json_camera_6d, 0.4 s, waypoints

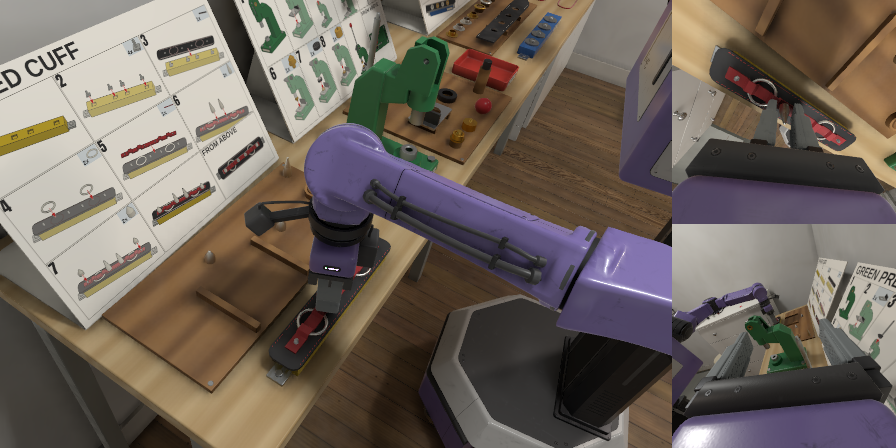R 124 -470 898, -44 66 -61, -89 -22 40, 94. L -8 88 649, -9 69 71, 12 -70 70, 22. Camera 574, 10 -70 -71
{"right": {"position": [0.124, -0.470, 0.898], "rotation": [-0.128, -0.717, -0.686, -0.891, -0.221, 0.397], "gripper": 0.094}, "left": {"position": [-0.008, 0.088, 0.649], "rotation": [-0.988, -0.153, 0.021, 0.124, -0.704, 0.700], "gripper": 0.022}}

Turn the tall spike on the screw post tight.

{"right": {"position": [0.124, -0.470, 0.898], "rotation": [-0.128, -0.717, -0.686, -0.891, -0.221, 0.397], "gripper": 0.094}, "left": {"position": [-0.008, 0.088, 0.649], "rotation": [-0.628, 0.514, -0.584, -0.771, -0.508, 0.383], "gripper": 0.022}}
